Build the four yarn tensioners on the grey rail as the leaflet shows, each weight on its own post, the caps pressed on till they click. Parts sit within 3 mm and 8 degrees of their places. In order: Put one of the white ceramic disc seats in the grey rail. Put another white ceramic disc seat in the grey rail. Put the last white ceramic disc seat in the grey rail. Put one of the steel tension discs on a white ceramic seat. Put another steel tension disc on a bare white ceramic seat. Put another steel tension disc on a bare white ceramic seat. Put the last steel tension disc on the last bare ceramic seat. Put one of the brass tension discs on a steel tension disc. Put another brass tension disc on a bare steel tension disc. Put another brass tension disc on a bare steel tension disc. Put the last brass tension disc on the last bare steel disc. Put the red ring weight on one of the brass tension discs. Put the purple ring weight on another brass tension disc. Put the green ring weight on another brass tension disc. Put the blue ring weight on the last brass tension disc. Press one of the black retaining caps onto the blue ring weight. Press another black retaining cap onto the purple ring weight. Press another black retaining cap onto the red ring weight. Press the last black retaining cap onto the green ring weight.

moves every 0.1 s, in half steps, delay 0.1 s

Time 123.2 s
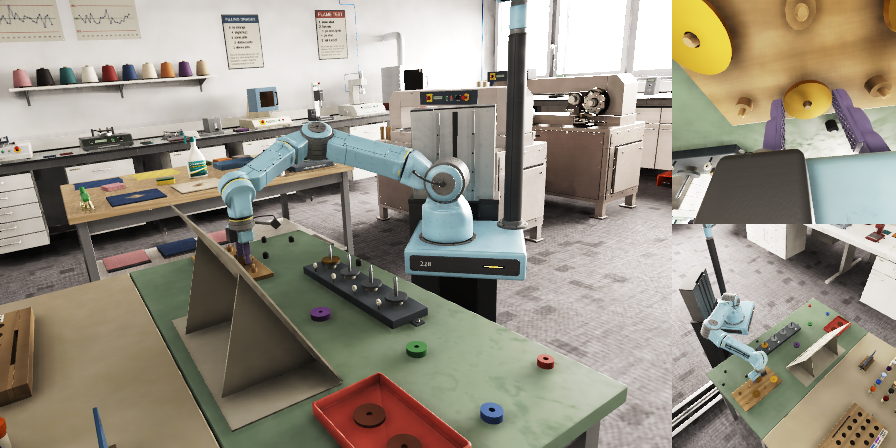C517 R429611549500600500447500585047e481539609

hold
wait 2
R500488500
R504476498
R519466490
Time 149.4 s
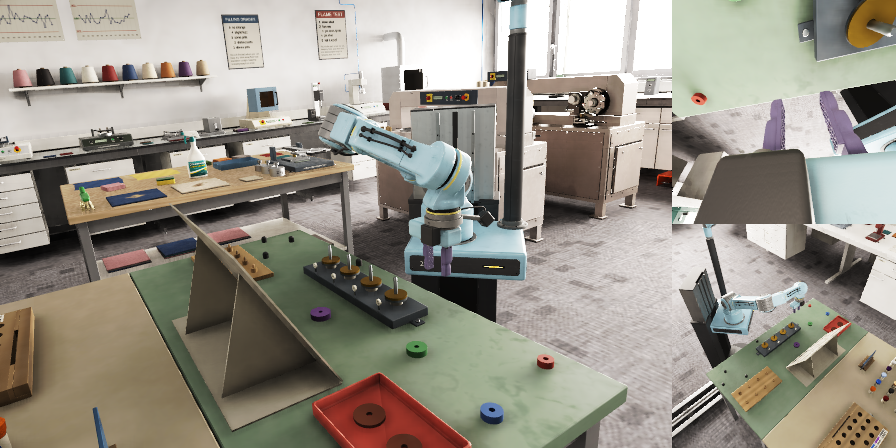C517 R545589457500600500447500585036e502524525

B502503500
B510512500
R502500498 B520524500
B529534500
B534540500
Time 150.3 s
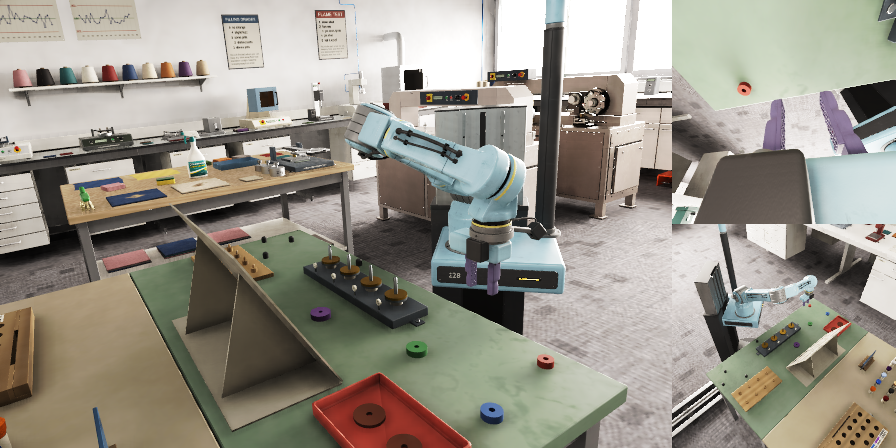C517 R561589432500600500447500585036e518524500

hold
hold
hold
hold
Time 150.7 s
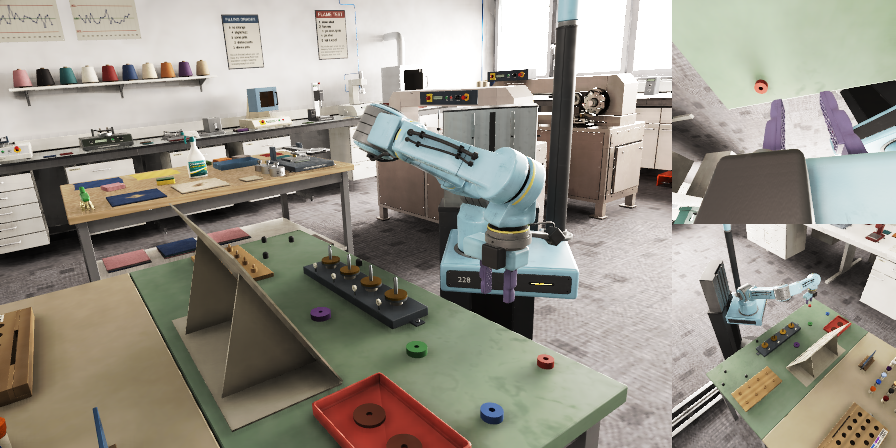C517 R563589426500600500448500585036e521524495

hold
hold
R509506493
R522514486
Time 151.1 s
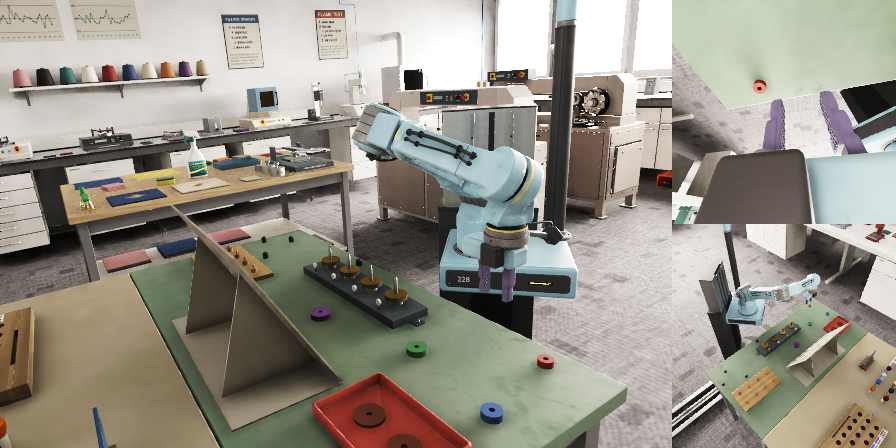C517 R563589427500600500448500585036e521524495

R535534478
R543552473
R550562469
R552564470
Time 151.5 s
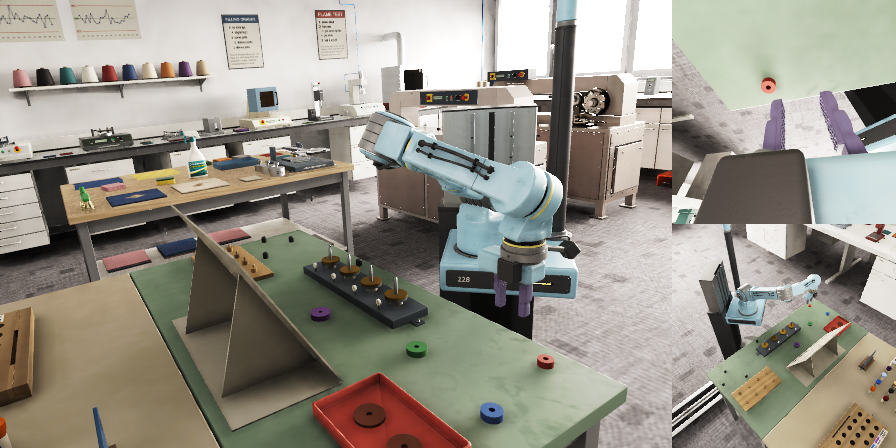C517 R570596422500600500448500585036e524528488

R543554475
R532542482
R517526490
R509516495
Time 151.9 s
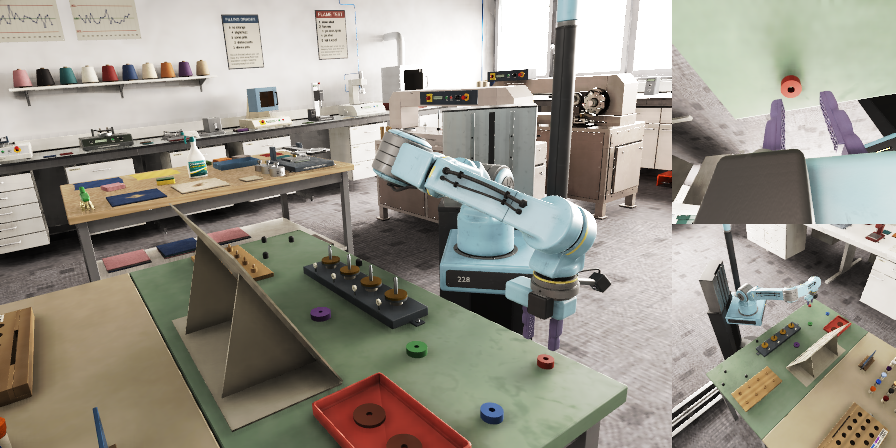C517 R580608417500600500448500585036e529536478

R502506498
R500502500
hold
hold
hold
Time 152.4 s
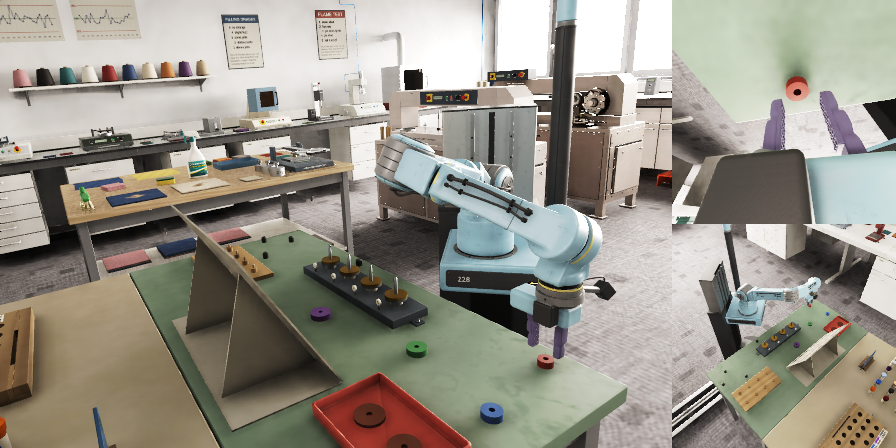C517 R581610416500600500448500585036e530538477

R498510498
R498520498
R498524500
R500522502
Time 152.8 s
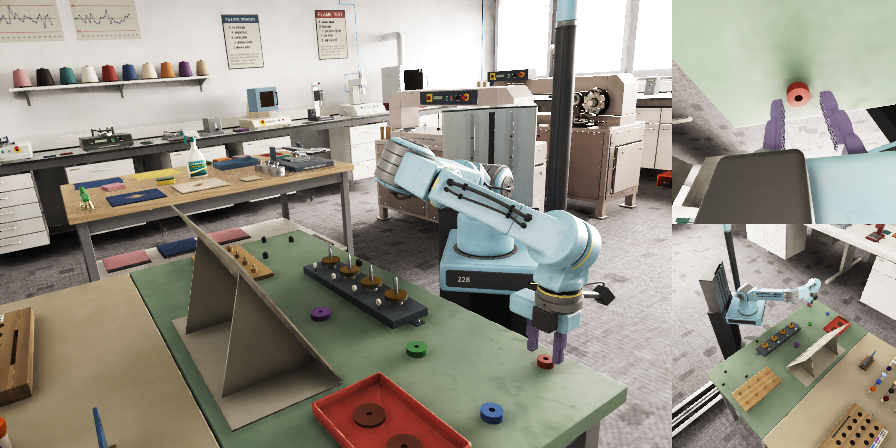C517 R581613416500600500448500585036e530539476

R498516504
R498506504
R498500504
hold
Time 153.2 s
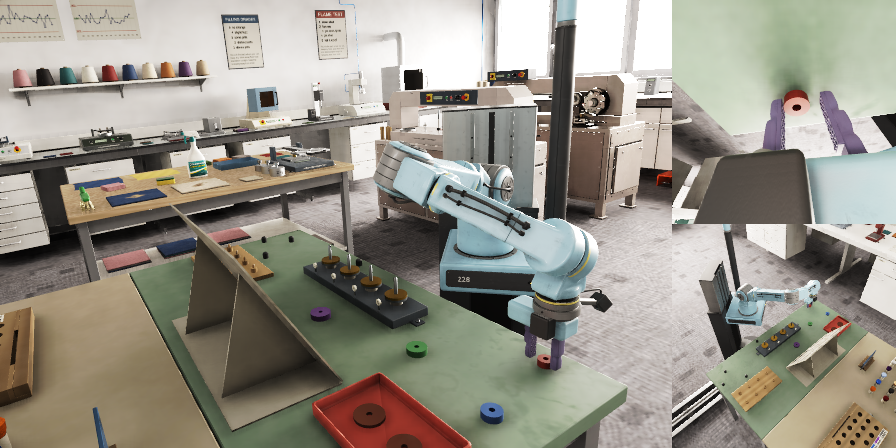C517 R580616416500600500448500585036e529541476

hold
R500500500500498500482
hold
hold
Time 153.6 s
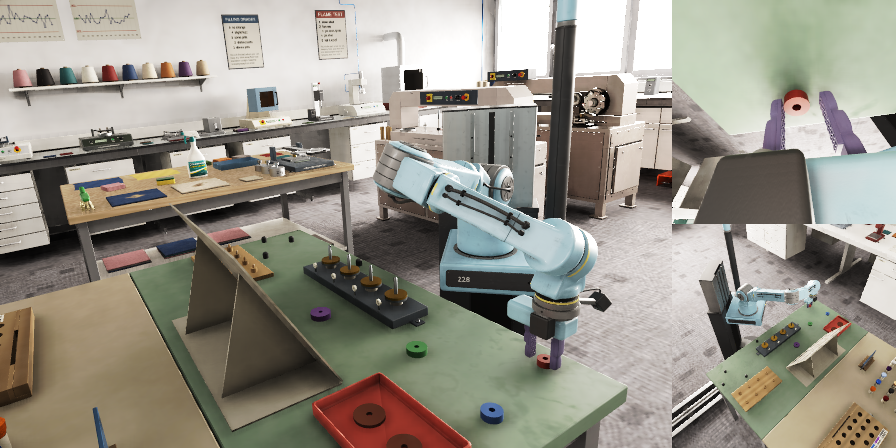C517 R580616417500600500447500585033e529541476

hold
hold
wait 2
R500500500500500500490
hold
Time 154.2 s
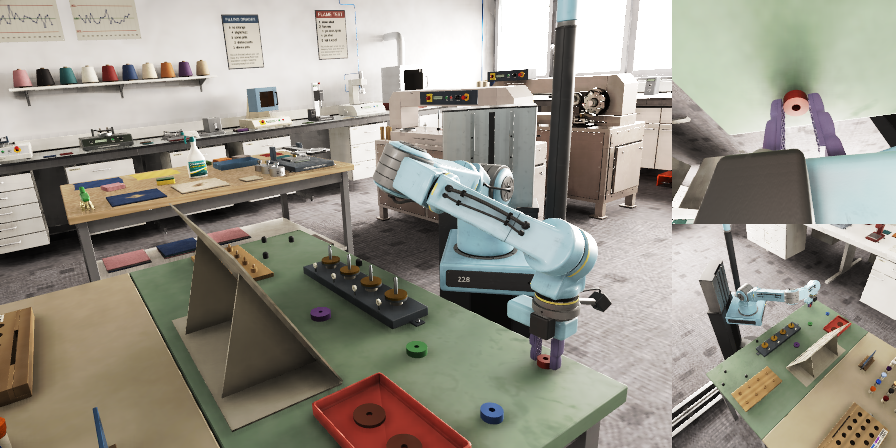C517 R580616417500600500447500585025e529541476

hold
hold
hold
R496488504
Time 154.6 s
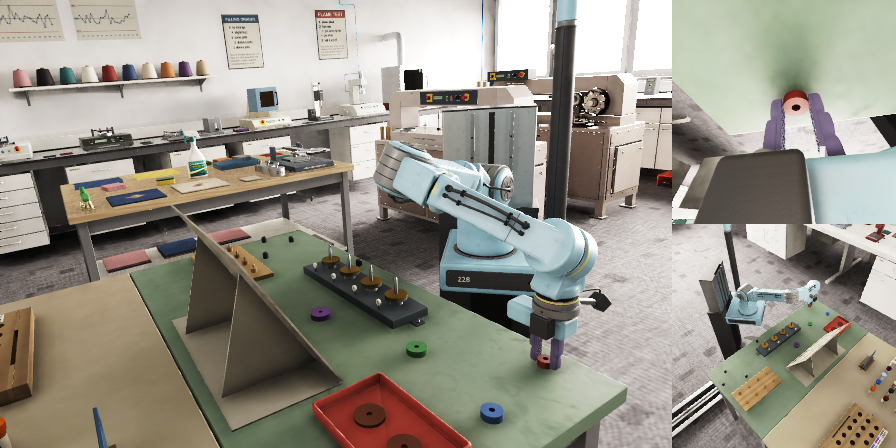C517 R580616417500600500447500585024e529541476

R488474513e488486517
R468466537e469476539
R447466558e452468563
R435464573e447466578
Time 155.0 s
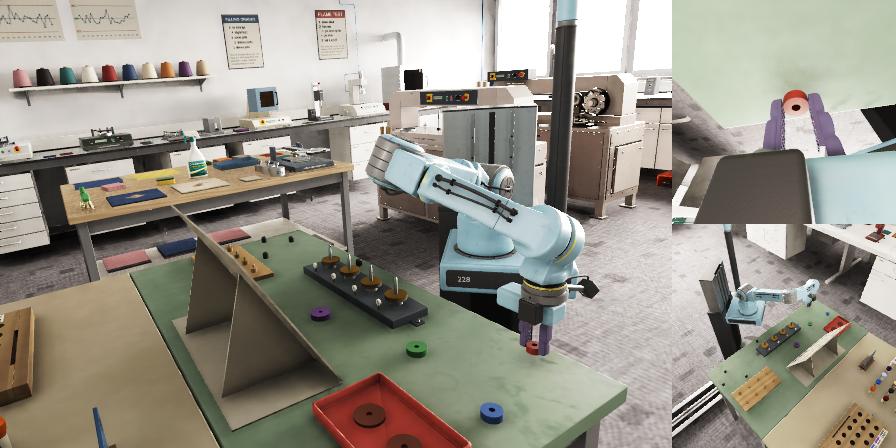C517 R575610422500600500447500585024e526538481

R435466575e448466585
R433468577e454466589
R433468577e459468592
R431468579e463468598
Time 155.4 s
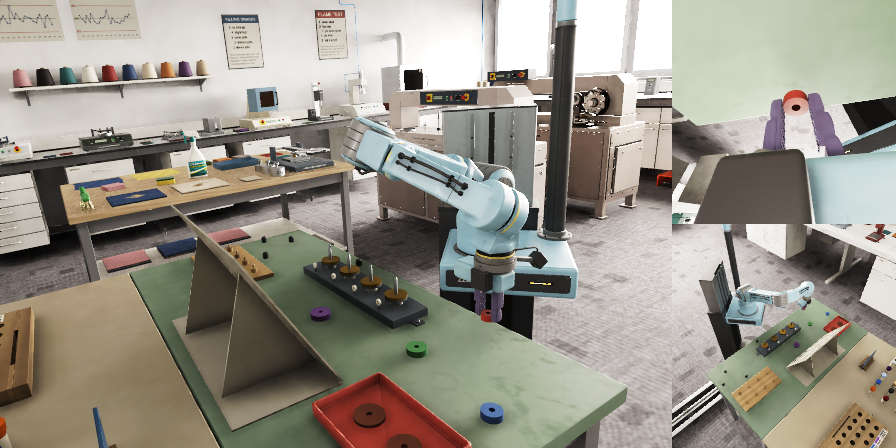C517 R560603439500600500447501585024e514530499

R431468579e468470601
R433472577e474474602
R433472577e482474605
R431472579e488476607
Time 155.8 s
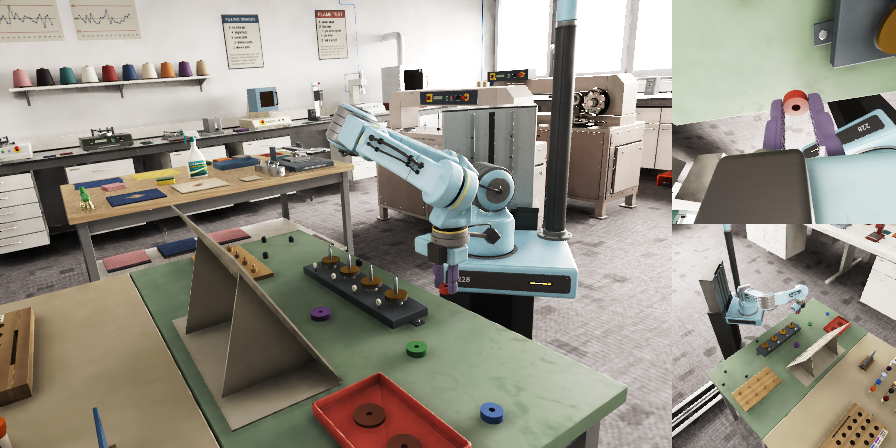C517 R545596456500600500447501585024e507524522

R431476579e492480606
R429478578e500482603
R431482579e504486603
R433486579e509490600
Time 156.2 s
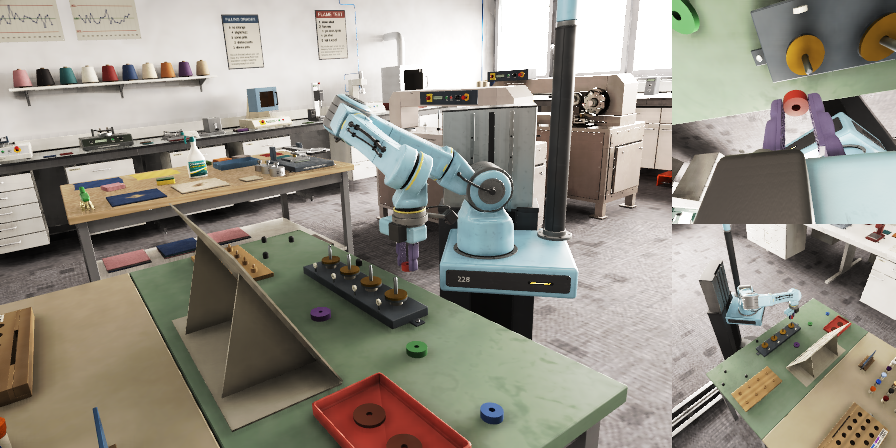C517 R529591473500600500447500585024e505519546

R433492579e511494594
R442500566e512500574
R454508551e508506553
R473512529
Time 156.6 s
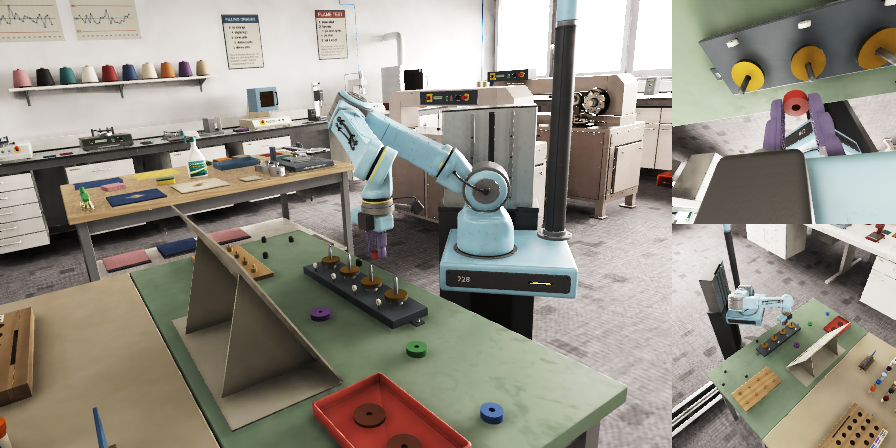C517 R515590489500600500447500585024e507518566

R486510515
R496510504
R500508502
hold
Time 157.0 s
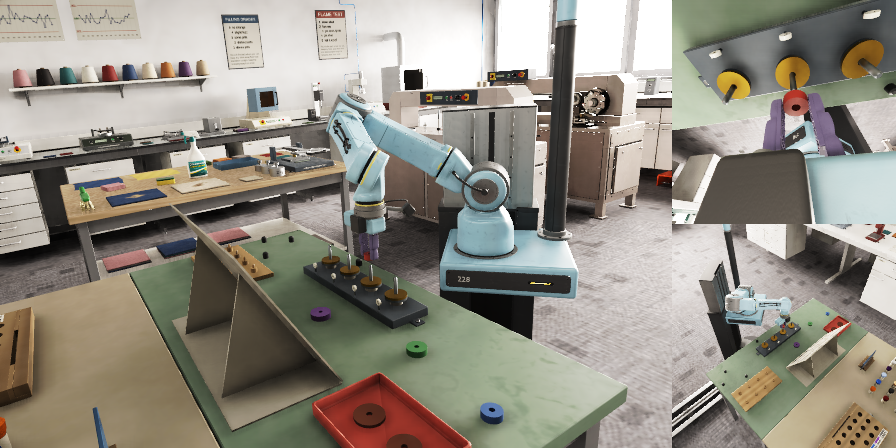C517 R513592492500600500447500585024e507519571

hold
hold
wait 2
R498508498
R498518498
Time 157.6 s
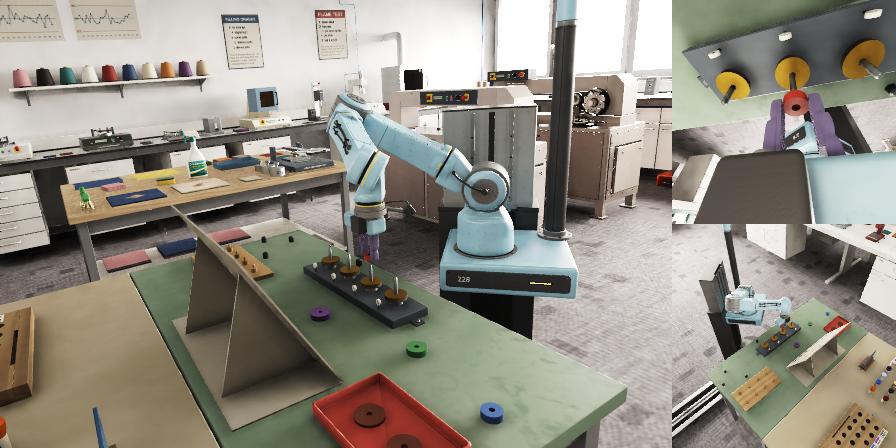C517 R513592492500600500447500585024e507519571

R498520500
R500520500
R500526500
R500532500
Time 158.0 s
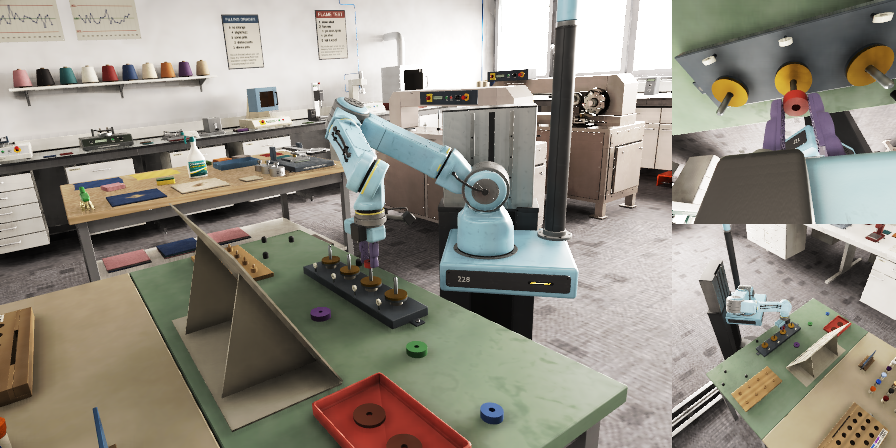C517 R512597491500600500447500585024e505522570

R500534500
R500532500
R500522500
R500510500
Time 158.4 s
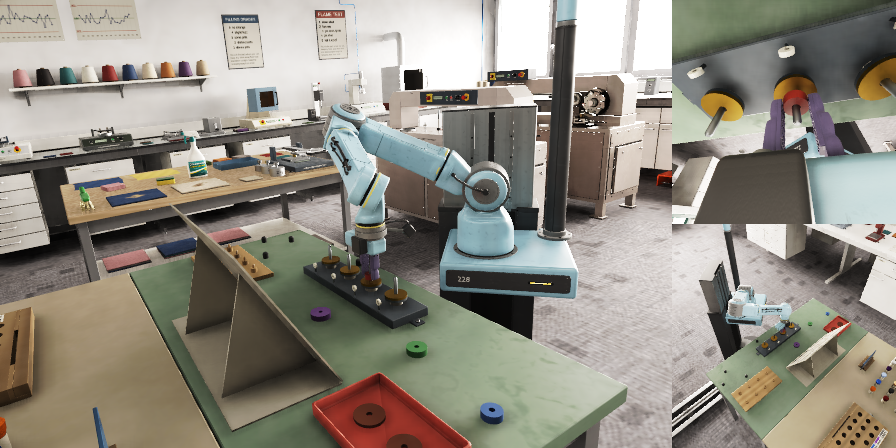C517 R512604491500600500447500585024e503526568

R500504500
hold
hold
R500500500500502500510
hold
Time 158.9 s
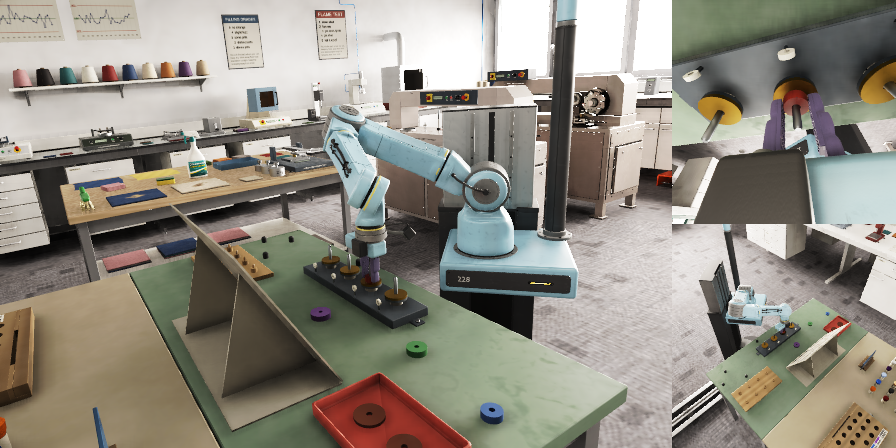C517 R512605491500600500447500585024e502527568

hold
hold
hold
R502498498
R502494496
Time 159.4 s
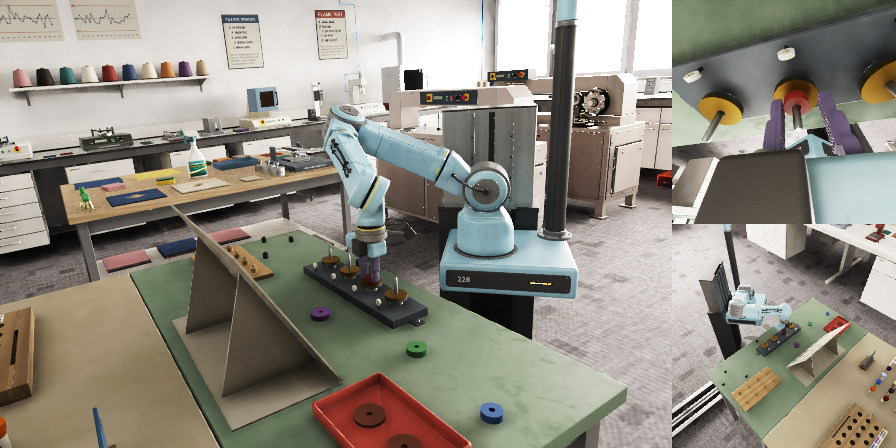C517 R512605491500600500448500585035e502527568

R502476496
R498458496500500500520e512480503
R482446486e512478497
R459450469
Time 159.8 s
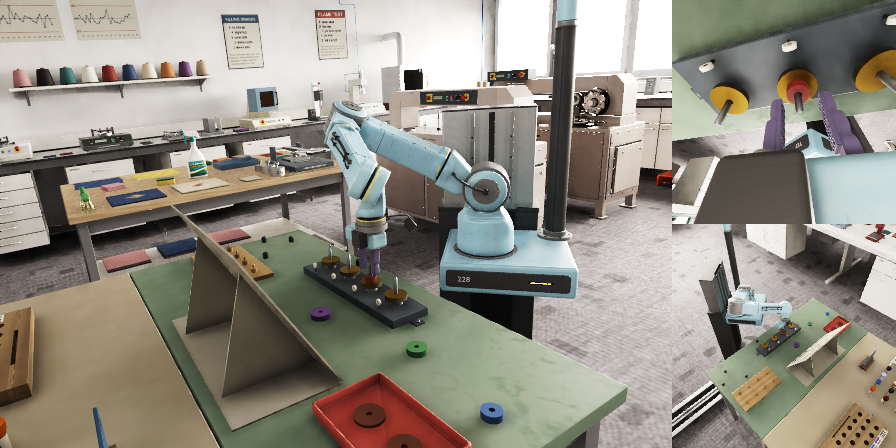C517 R512599490500600500448500585037e504524568

R439484453
R426520443
R424546441
R434556446
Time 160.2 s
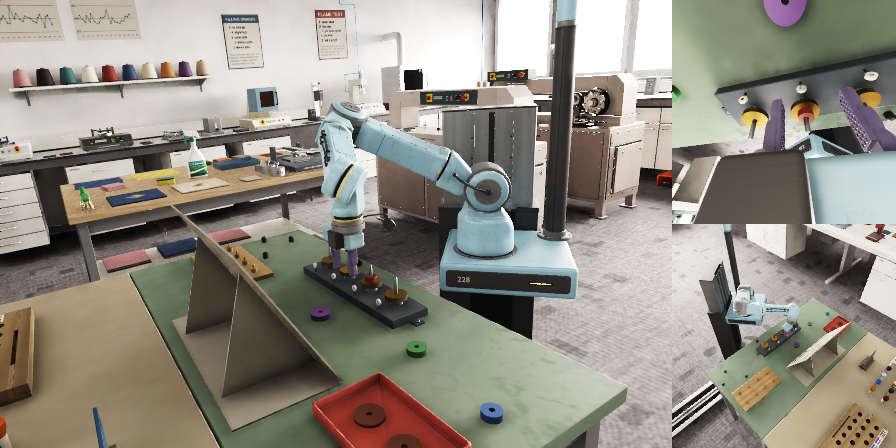C517 R498597479500600500448500585055e503524560

R445556455
R459548469
R476536483
R491522493
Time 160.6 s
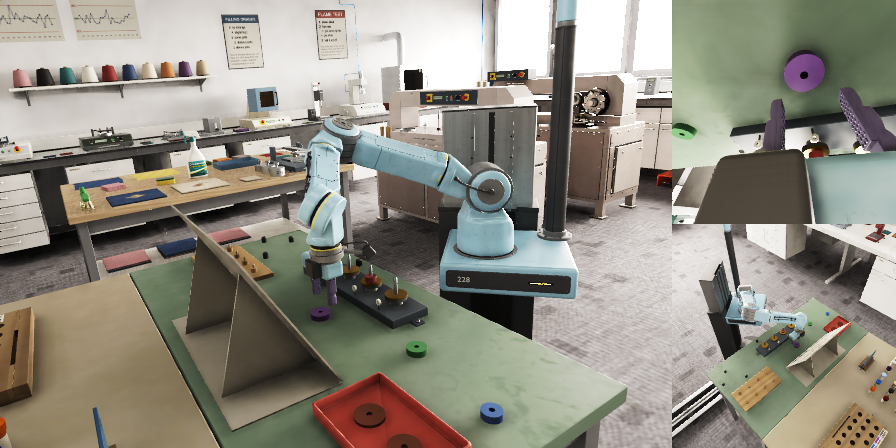C517 R488608471500600500448500585055e498533550

R498510498
hold
R500500500
hold
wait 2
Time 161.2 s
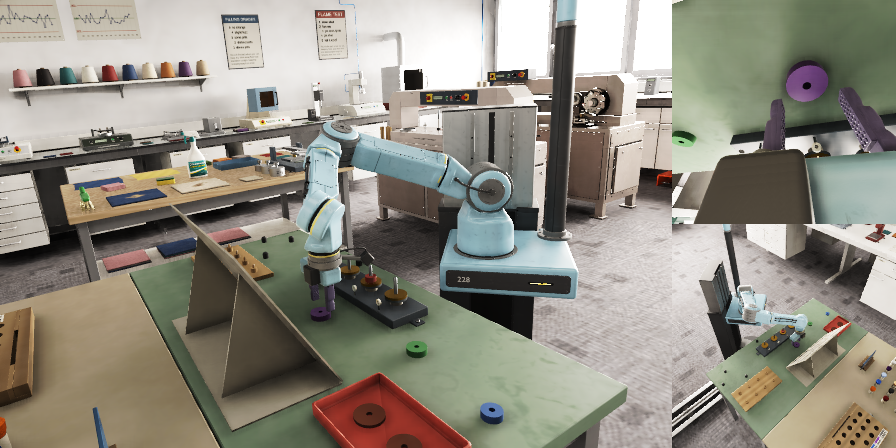C517 R487610470500600500448500585055e497535548

R492508497e494514495
R488516497
R492524497
R498524500
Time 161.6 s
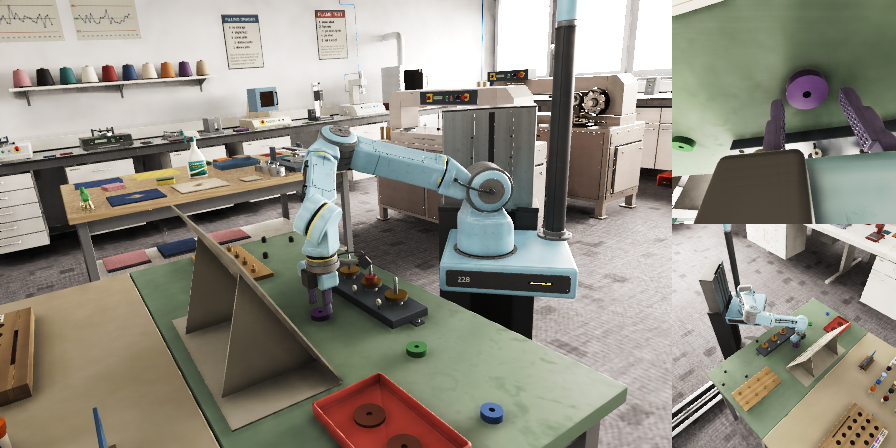C517 R485612470500600500448500585055e496538548

R498516504
R495508506
hold
hold
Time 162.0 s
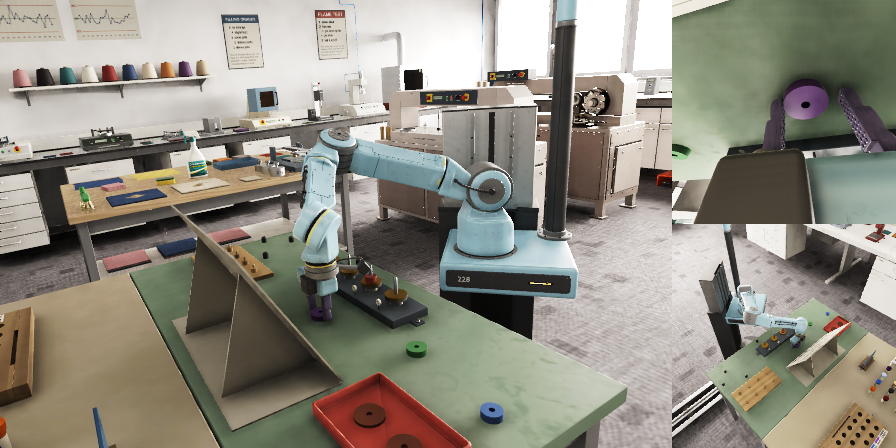C517 R485615471500600500448500585055e495540548

R500500502502498500481
hold
R500500500500500500500
hold
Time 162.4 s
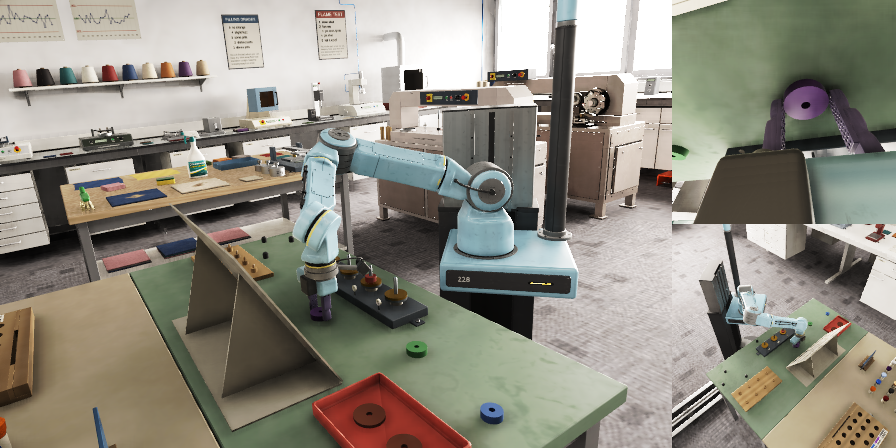C517 R485616471500600500447499585044e496540548

hold
hold
hold
R500500500500500500490
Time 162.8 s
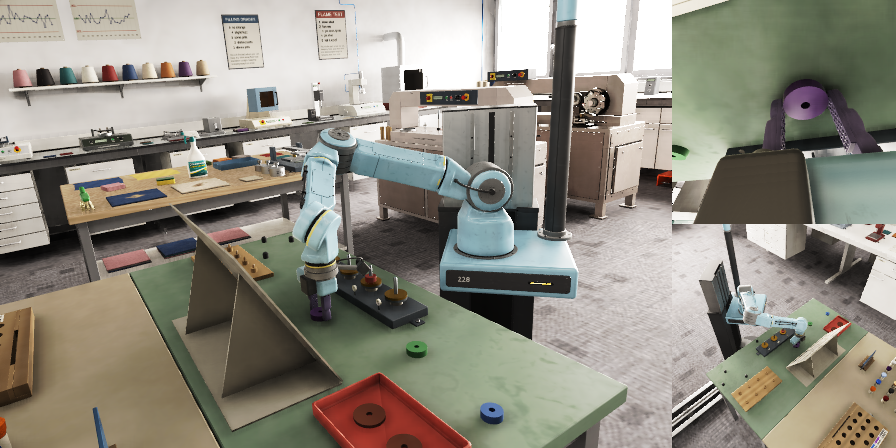C517 R485615471500600500447500585043e496540548

hold
hold
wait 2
R500486500
R504472504
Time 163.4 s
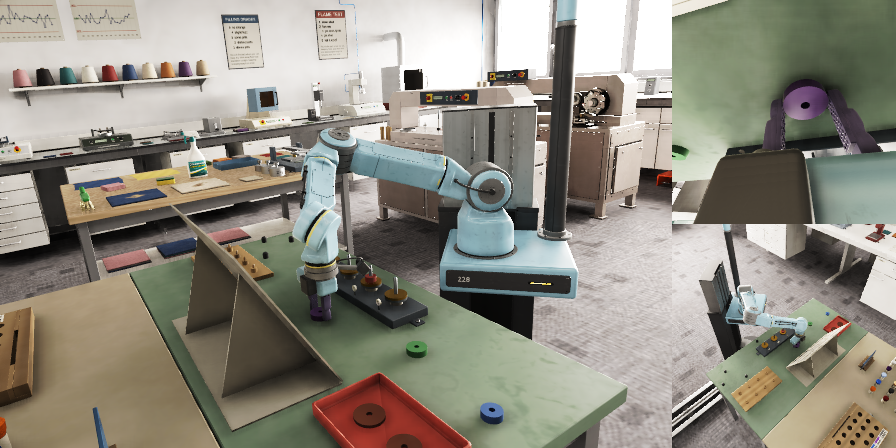C517 R485616471500600500447500585043e496540548

R511456523
R521442545
R527438563
R532444572
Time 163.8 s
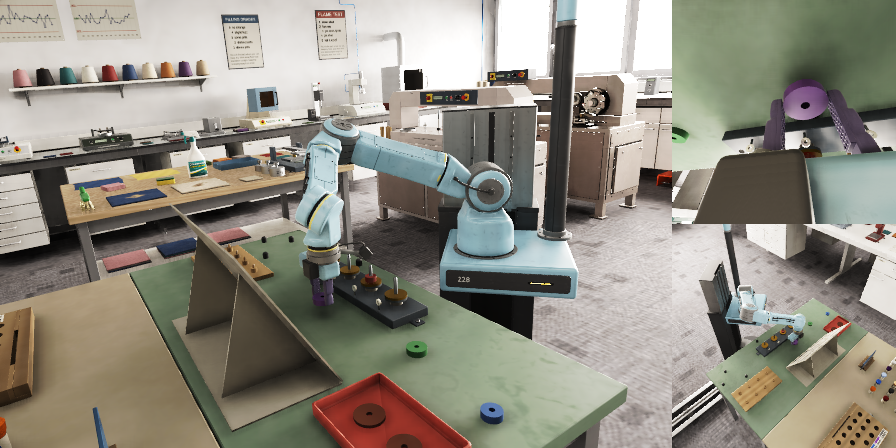C517 R487607476500600500447500585043e498532554

R535450577e529462580
R537454579e533466580
R537460581
R535468579
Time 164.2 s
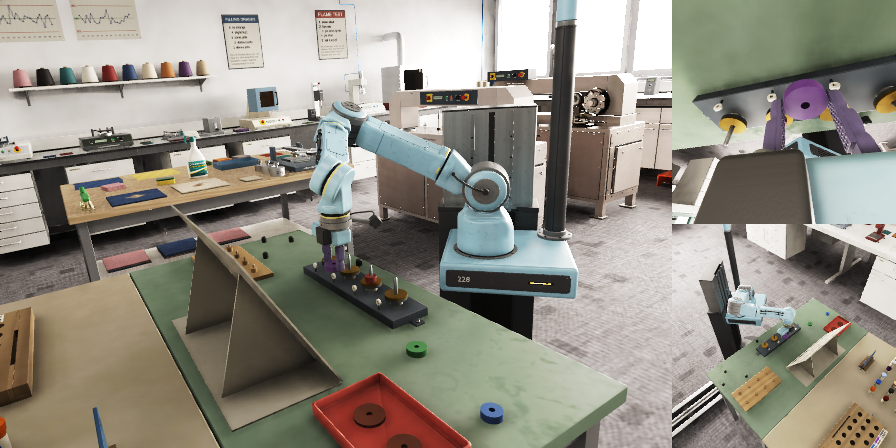C517 R495595492499600500447500585043e505523571

R531482566
R522496551
R513506530
R507510513
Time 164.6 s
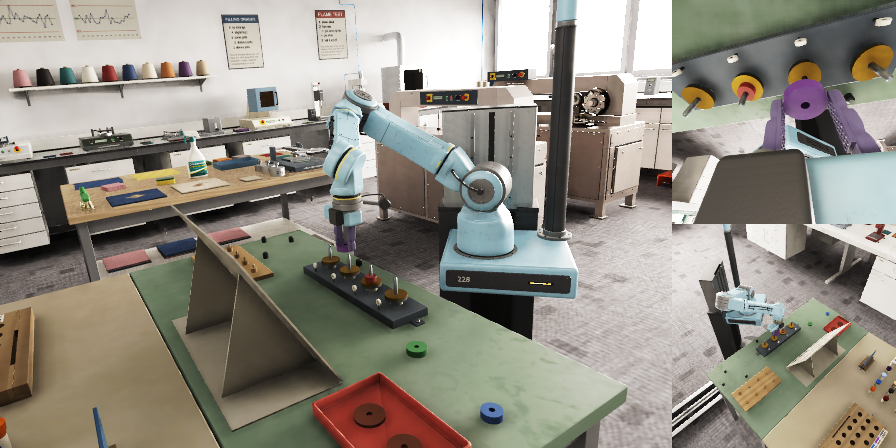C517 R501591507500600500447500585043e513518585

R502508504
R500506502
R500504500
hold
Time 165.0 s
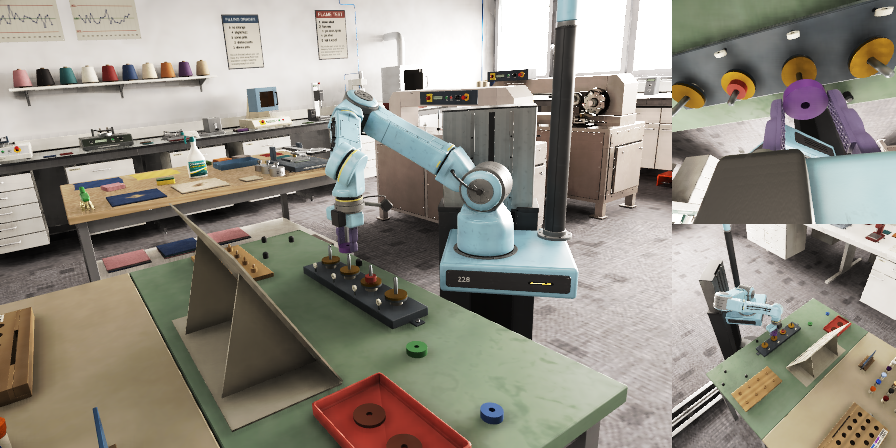C517 R502593509500600500447500585043e513518586

hold
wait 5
R498500502
hold
hold
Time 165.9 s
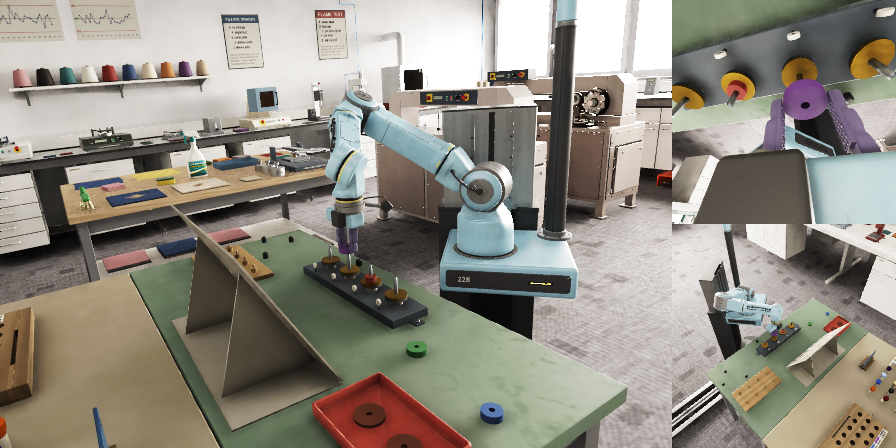C517 R502593509500600500447500585043e513518586

hold
R502504500
R502508500
R500514500
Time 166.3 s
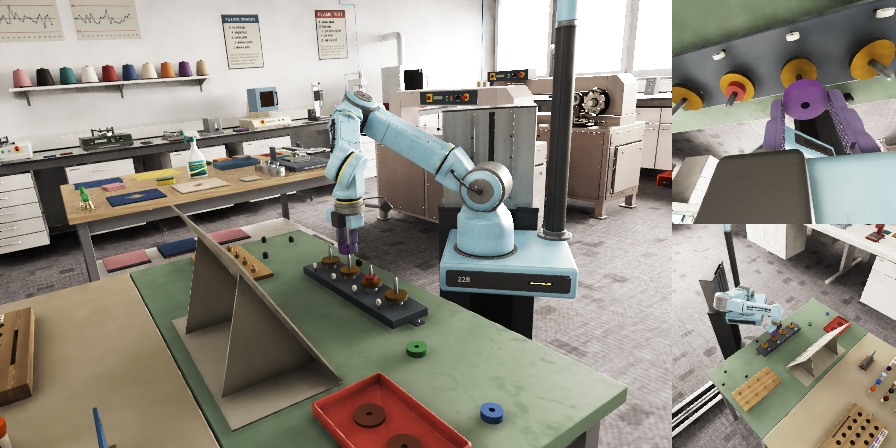C517 R502594509500600500447500585043e513519586

R500518500
R500526500
R500532502e486526502
R500532500e484528500
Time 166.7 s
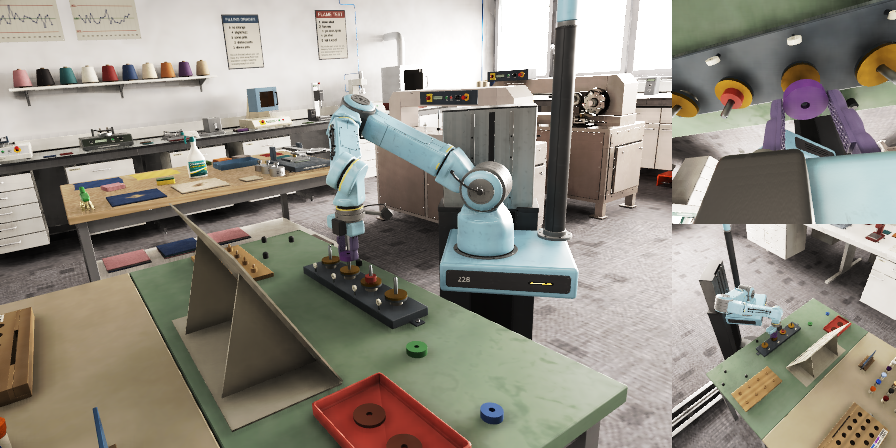C517 R502599509500600500447500585043e511521586

R500530500e488520499
R500522500500500500500e492512499
R500512502e496506500
hold
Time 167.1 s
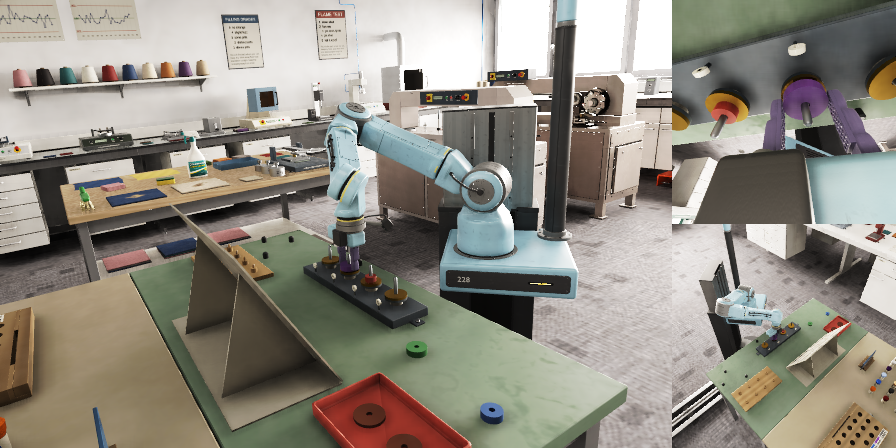C517 R502605509500600500447500585043e508526586

hold
hold
R500500500500500500510
R500500500500500500509
hold
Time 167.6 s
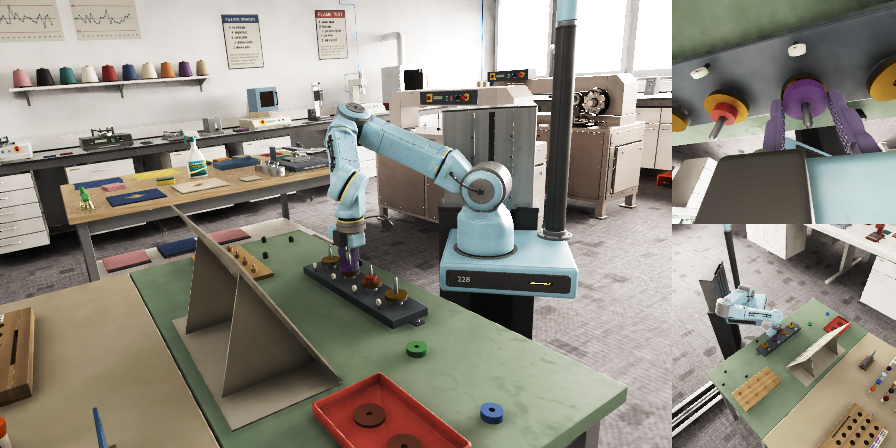C517 R502605509500600500447500585046e508526586

hold
hold
R500498498
R502486496
R502466498
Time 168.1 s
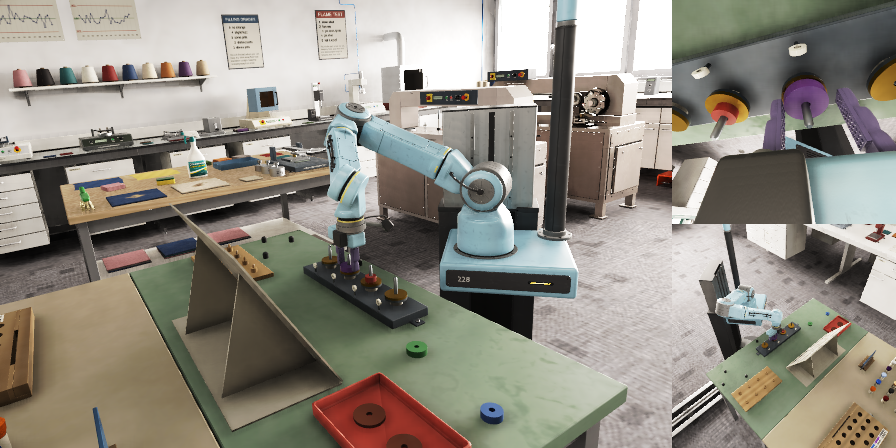C517 R502605509500600500447500585052e508526586

R506446487500500500496
R512434463
R521442436
R532464415
